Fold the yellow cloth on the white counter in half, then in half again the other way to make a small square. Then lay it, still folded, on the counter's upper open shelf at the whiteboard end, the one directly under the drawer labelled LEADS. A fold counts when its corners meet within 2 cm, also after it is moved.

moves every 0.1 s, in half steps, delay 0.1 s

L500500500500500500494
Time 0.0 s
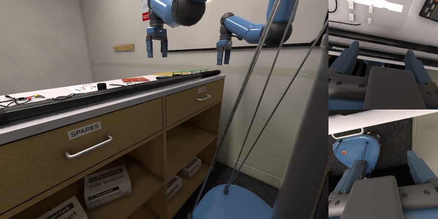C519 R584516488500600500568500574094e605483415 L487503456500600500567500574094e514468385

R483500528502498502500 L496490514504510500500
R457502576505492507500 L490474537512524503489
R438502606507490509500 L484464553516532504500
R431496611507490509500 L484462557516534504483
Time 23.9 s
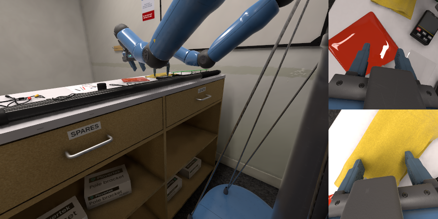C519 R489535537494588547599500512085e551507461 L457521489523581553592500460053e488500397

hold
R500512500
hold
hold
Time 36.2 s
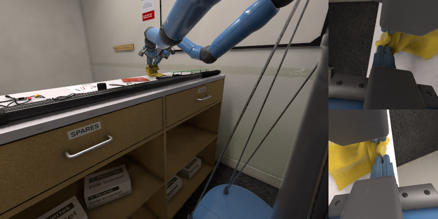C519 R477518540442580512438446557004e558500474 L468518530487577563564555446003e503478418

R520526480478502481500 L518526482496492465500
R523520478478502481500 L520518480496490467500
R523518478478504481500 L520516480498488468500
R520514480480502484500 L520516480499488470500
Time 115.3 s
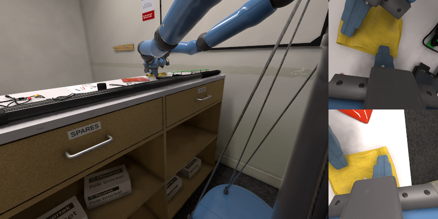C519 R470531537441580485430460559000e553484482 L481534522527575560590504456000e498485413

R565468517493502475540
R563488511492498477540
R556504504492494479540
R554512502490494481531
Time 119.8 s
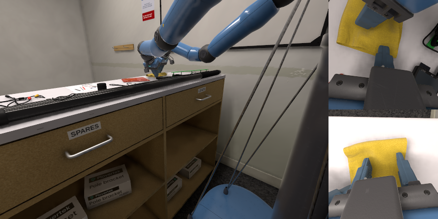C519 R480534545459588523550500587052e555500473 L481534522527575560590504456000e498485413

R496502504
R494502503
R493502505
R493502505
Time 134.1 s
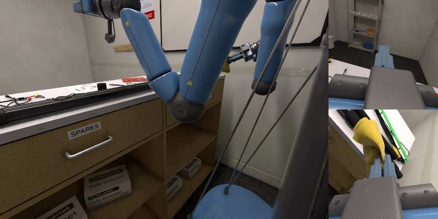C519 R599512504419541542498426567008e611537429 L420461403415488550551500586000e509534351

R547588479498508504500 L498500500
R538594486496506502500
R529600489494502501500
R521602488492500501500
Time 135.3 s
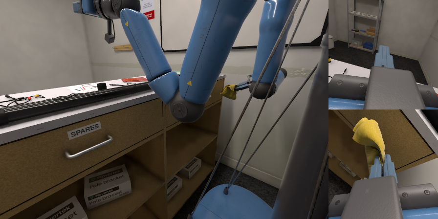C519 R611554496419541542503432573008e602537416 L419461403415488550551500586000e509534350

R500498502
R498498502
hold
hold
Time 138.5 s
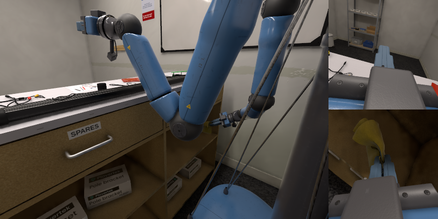C519 R575622501419547536502442581008e603551415 L419475403415488550551500586000e509548351

R411524522497502492500
R405512524497502494500
R402506517498502496500
R406502512500502496500
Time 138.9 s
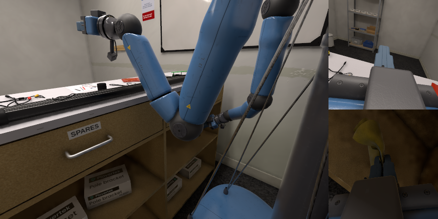C519 R555628505422552535500444583008e604551419 L419475403415488550551500586000e509548351

R441498506
R478496502
R498496502
hold
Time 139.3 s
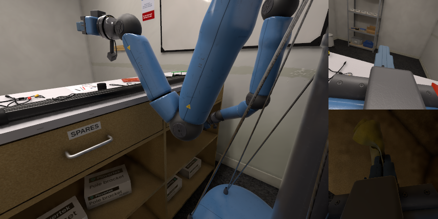C519 R544628506423553536499444583008e603551421 L419475403415488550551500586000e509548351

hold
hold
R496536500497510490500
R494570497492520479500
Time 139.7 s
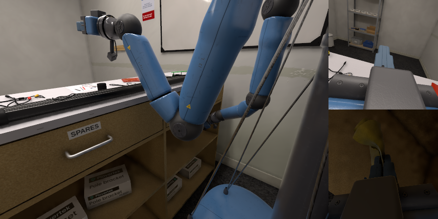C519 R544629507424554536500444583008e603551421 L419475403415488551551500586000e509548351

R498574484486522478500
R505560470480520480500
R509552459474516481500
R509546457471514485500
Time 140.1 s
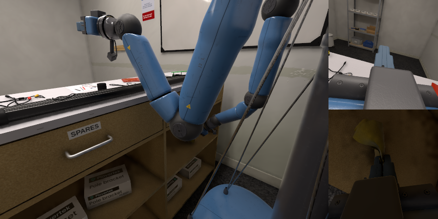C519 R544644502440570539504454589008e602551423 L419475403415488550551500586000e509548350

R509544459469514487500
R506540460467512488500
R502536460467512488500
R500528466469510489500
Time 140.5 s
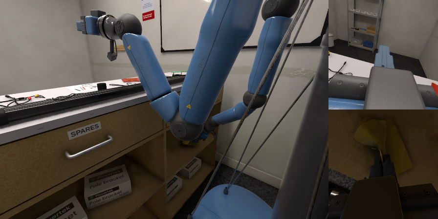C519 R546654493451583526510475596007e601551424 L419475403415488550551500586000e509548350

R500516480481506494500
hold
R500500498
hold
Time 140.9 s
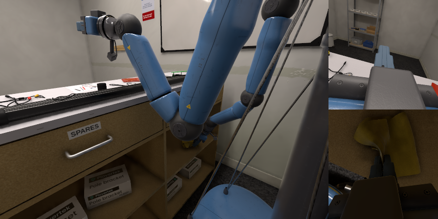C519 R546657489455587518513486598007e599551427 L419475403415488550551500586000e509548351

hold
hold
R498500500
hold
hold
R500500500
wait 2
R498502500
R498506500498500500500
R498508500
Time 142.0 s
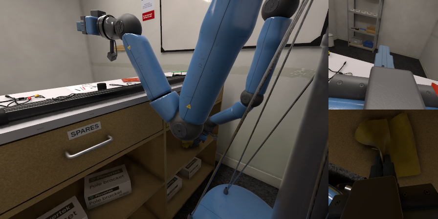C519 R545657489455587518513486598007e599551427 L419475403415488550551500586000e509548351

R500510500
R500510500498500502500
R498510502
R498512500498500500500
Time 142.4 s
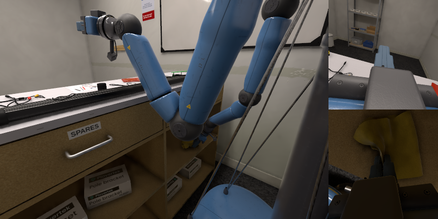C519 R545659489455587517513487598007e598550430 L419475403415488550551500586000e509548350

R500498498
hold
R500500500
hold
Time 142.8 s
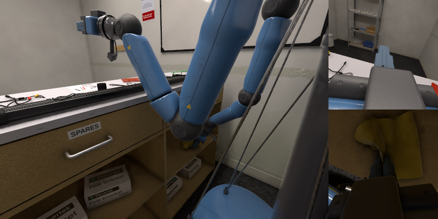C519 R545659489455588517513488598007e597550430 L419476403415488551551500586000e509548350

hold
hold
R500498498500500500507
R500496498500500500517
R500496500
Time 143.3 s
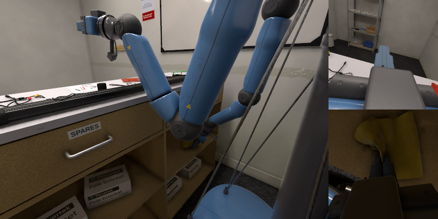C519 R545659489455588517513488598007e598550430 L419475403415488551551500586000e509548350

R500496502500500500520
hold
R500498500
hold
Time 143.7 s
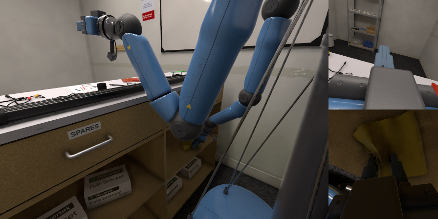C519 R545658489455588517513488598032e598550429 L419475403415488550551500586000e509548350

hold
R500500500498500500500
R500506500492502501500
R500514500488502503500
R500514500490500503500
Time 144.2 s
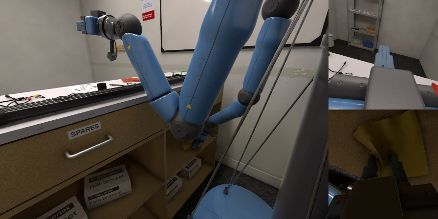C519 R545659489454588513513492599032e597550431 L419475403415488550551500586000e509548350

R500508500
hold
R502508496498500498507
R502506500
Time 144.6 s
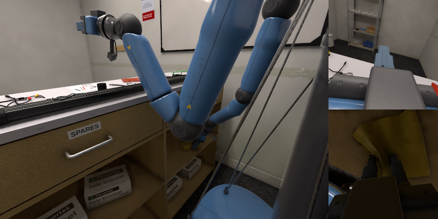C519 R545660490453588511513494599031e596549434 L419475403415488550551500586000e509548350

R502506502
R502506504
R501506506
R503506508
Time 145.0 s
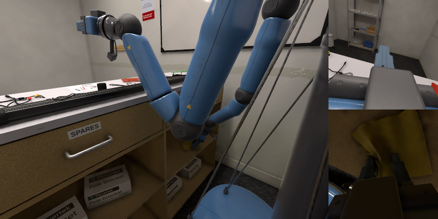C519 R545660490454588511513495599038e596549435 L419475403415488550551500586000e509548350

R503506508
hold
hold
hold
R500490498498500500504
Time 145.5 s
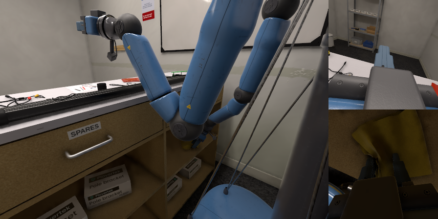C519 R545660492454588511513495599038e595549437 L419475403415488550551500586000e509548350

R502476496
R506468499498498500500
R510468503496500500492
R513478507496500500500
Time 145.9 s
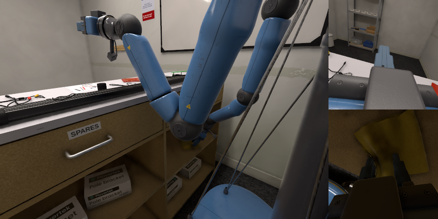C519 R546655492454588510513496599041e598550432 L419475404415488551551500586000e509548351

R513490507496500502500
R507496507
hold
hold
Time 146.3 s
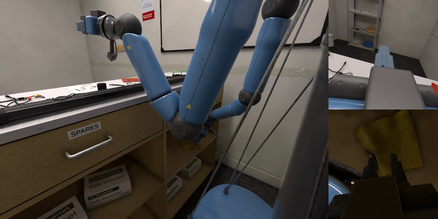C519 R548652493453588507513499599031e599550431 L419475403415488550551500586000e509548350

hold
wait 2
R501506492501506506500
R502512484502510514500
R502518480503508512500
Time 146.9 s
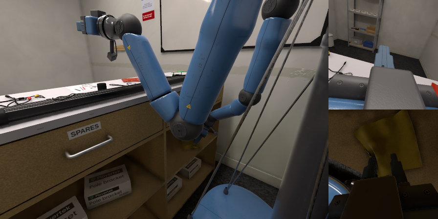C519 R548653493452587508515499599031e599550430 L419475403415488550551500586000e509548350

R500520486501506506500
R499520490
R500518496
R500510498500500500497
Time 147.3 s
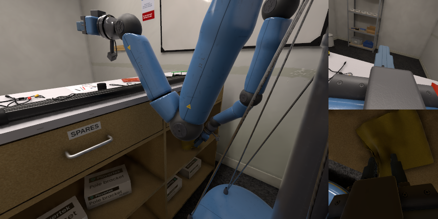C519 R549657489447584512520499598031e599550430 L419475403415488550551500586000e509548350

R500502498500500500509
R500500498
hold
hold
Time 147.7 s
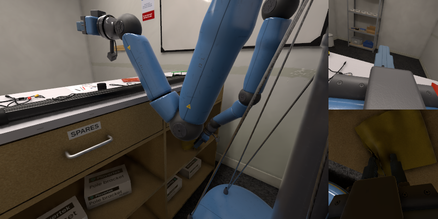C519 R549658489447584512519499598027e599550431 L419475403415488550551500586000e509548351

hold
hold
hold
R500502500504500500500
R500506500510502501500
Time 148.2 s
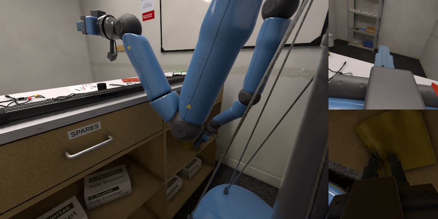C519 R549658489447584512519499598030e599550431 L419475403415488550551500586000e509548351

R500508498510502499500
R500508498
R500506500500500500497
R502504502
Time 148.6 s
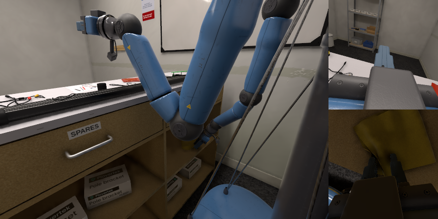C519 R548659489447583517520493598029e599550430 L419475403415488550551500586000e509548350

R502504502500500500493
R500504504
R500504502500500500496
R500504502
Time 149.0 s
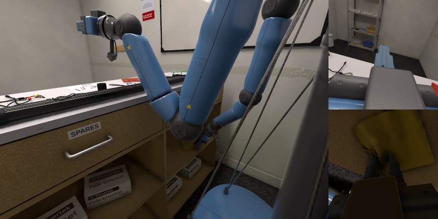C519 R549659490447583517520493598023e599550430 L419475403415488551551500586000e509548350

R500506502
hold
R500504500498500498500
hold
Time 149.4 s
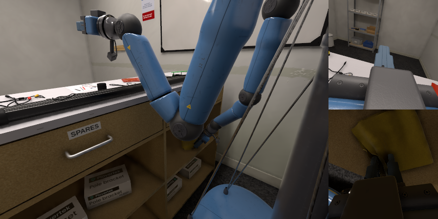C519 R549659490447583517520493598020e599550431 L419475403415488550551500586000e509548350

hold
hold
R500498498500498500504
R500490496498498500507
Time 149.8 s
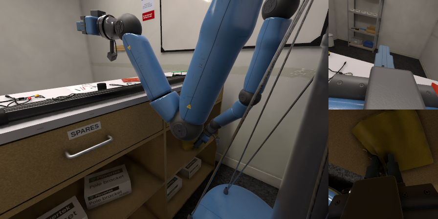C519 R549659490448583517520493598020e599550431 L419475403415488550551500586000e509548350

R499484494
R497482494496500500510
R495480487496500504500
R494478485497500506510
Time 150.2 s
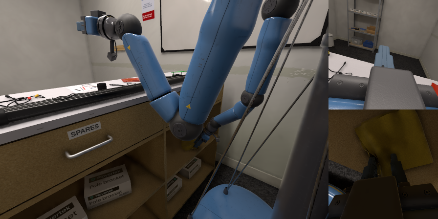C519 R548656489448584515519495598030e600551427 L419475403415488550551500586000e509548351

R494480483497500506500
R492484483500500504500
R493490489
hold
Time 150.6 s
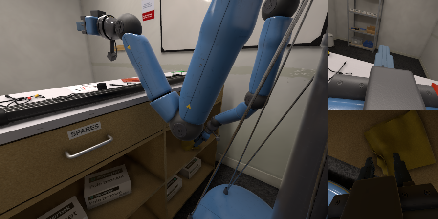C519 R547652485445582514520497598040e602551421 L419475403415488550551500586000e509548350

R500500500
hold
hold
hold
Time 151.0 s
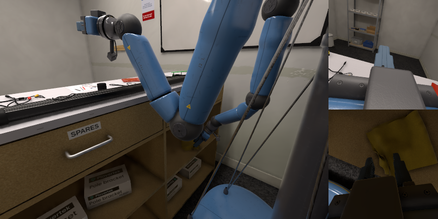C519 R547652485445582514520497598040e603551421 L419475403415488550551500586000e509548350

hold
R502500500
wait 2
R500500500
hold
R504504500502500500496
R512512499504500496500
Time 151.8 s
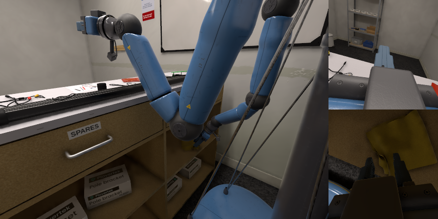C519 R547652485445582514520497598040e603551421 L419475403415488550551500586000e509548350

R514518500507500495494
R510522499507500495500
R506522501503500494500
R504518500
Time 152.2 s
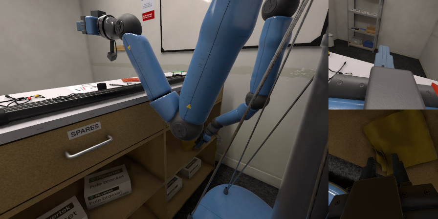C519 R549656485447583517520492598034e602551422 L419475403415488551551500586000e509548350

R502514502
R500510500
R500506500
R500502500
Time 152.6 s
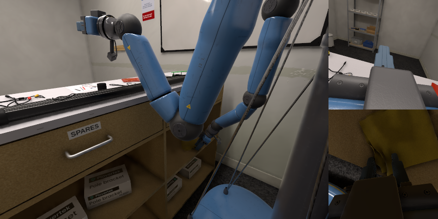C519 R550659485448584517519492598034e601551425 L419475403415488551551500586000e509548350

hold
hold
R500502502500500500496
R500502504500500500490
R502502504
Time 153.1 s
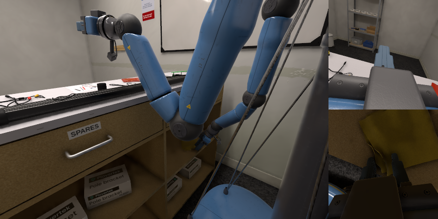C519 R550659485448584517519492598034e601551425 L419475403415488550551500586000e509548350

R502502504500500500490
R501502506500500500490
R502504504500500500490
R502502504
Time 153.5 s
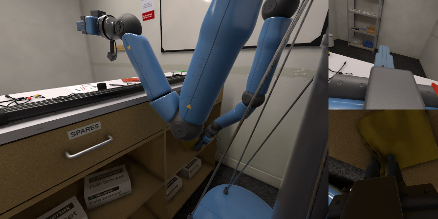C519 R550659486448584518519491598021e600551426 L419475403415488550551500586000e509548350

R502504502498500500496
R502504504
R502504504500500500497
R500504504
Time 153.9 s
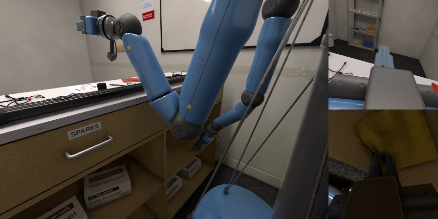C519 R550659488448584518519491598012e600551427 L419475403415488550551500586000e509548350

R500502504500500500495
R500504502498500500495
hold
hold
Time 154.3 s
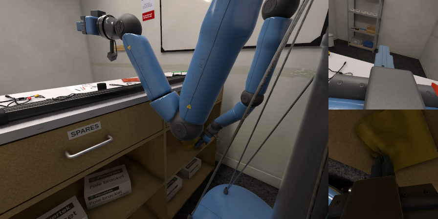C519 R550659488448583518519491598005e600551428 L419475403415488551551500586000e509548350

hold
R500504500500500500490
hold
hold
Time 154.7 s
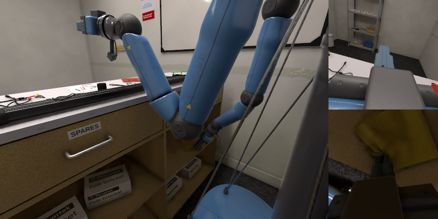C519 R550659488448583517519492598004e600551428 L419475403415488550551500586000e509548350

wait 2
R500498500
R500494500
R500490504
R499488506
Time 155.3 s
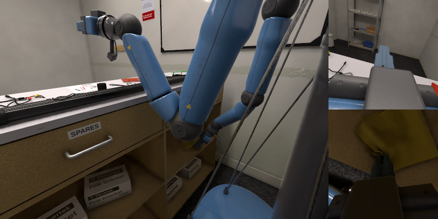C519 R550659488448584517519492598004e600551427 L419475403415488551551500586000e509548351

R499488508
R499492508
R499494508
R499494508
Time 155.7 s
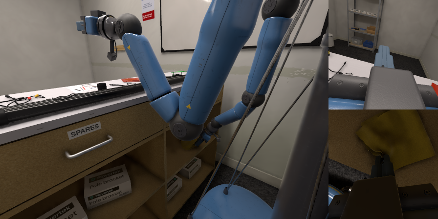C519 R550656490448583517519492598004e601551427 L419475403415488550551500586000e509548351

hold
hold
hold
R498508498
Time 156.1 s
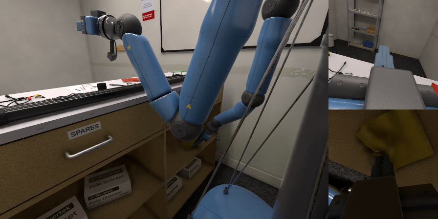C519 R550656491448583517519492598004e600551427 L419475403415488550551500586000e509548350

R498514498
R500514498
R500512496500500500510
R499508492
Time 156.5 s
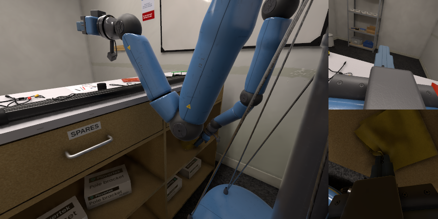C519 R550658490448583517519492598004e600551429 L419475403415488551551500586000e509548350

R497502490500500500524
R498498486
R498496486500500500526
R497492488500500502500
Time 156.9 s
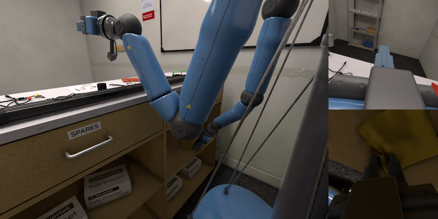C519 R549659488448583518519492598034e600551428 L419475403415488550551500586000e509548351

R499486494502500504512
R502484504500500504500
R502484516498500504508
R501488524498500504500
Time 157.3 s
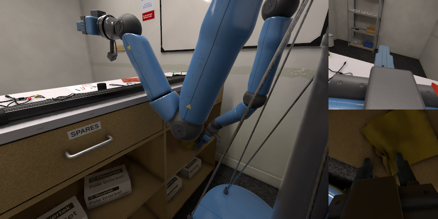C519 R549656487446582517520492598056e601551424 L419475403415488550551500586000e509548351

R501494526
R502498516
hold
hold
